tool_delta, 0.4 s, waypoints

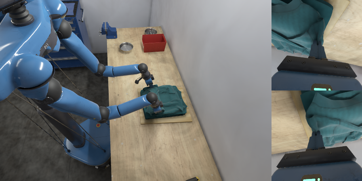R 200 998 539, 35 93 13, -18 -7 98, 4. L 157 998 767, 39 92 1, -19 7 98, 4. Base. Camera 1991, 2 81 58, 100 -3 0

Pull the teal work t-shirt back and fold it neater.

R501499502500500500496 L500501501500501500499 B500500500
